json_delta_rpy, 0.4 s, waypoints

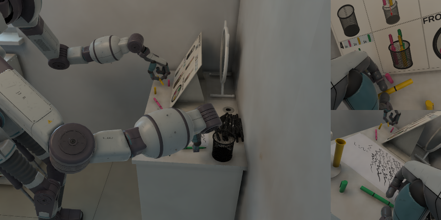R 761 -158 47, -1 0 -100, 6 100 0, 10, tips 24 37 133, 26 80 135, 9 54 93. L 637 420 39, 1 -15 -99, -96 -28 3, 0, tips 25 -45 133, 28 -69 135, 9 -55 79. Base. Camera 612 -1067 864, 3 82 -57, 100 -5 -2

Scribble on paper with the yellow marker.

{"right": {"position": {"x": 0.0, "y": 0.0, "z": -0.4}, "thumb": {"thumb_x": 0.3, "thumb_y": -0.5, "thumb_z": 0.3}, "index": {"index_x": 0.0, "index_y": -0.1, "index_z": 0.0}, "middle": {"middle_x": 0.0, "middle_y": 0.0, "middle_z": 0.2}}, "left": {"position": {"x": 7.9, "y": 30.0, "z": -36.3}, "rotation": {"roll": 2.1, "pitch": -1.1, "yaw": 6.1}, "thumb": {"thumb_x": 0.5, "thumb_y": -3.0, "thumb_z": -1.0}, "index": {"index_x": 0.4, "index_y": 3.1, "index_z": -1.7}, "middle": {"middle_x": 0.0, "middle_y": 0.4, "middle_z": 0.7}}, "base": {"forward": -0.1, "left": 0.0, "turn_left": 0.0}}
